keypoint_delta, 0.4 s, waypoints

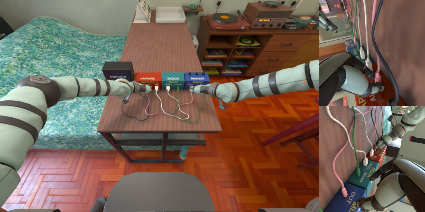R 197 472 457, 6 63 77, -100 -1 8, 28, tips 13 12 105, 13 68 106, 6 37 62. L -71 536 525, 6 63 77, -100 0 8, 4, tips 16 -28 105, 13 -51 107, 5 -38 53. Base. Head 0 49. Camera 571, 0 81 59, 100 0 0

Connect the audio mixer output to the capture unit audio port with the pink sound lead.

R496492471527501488520501503t500500500i500500500m500500500 L499472479486501500503501500t498508499i499493499m500501505 B500500500
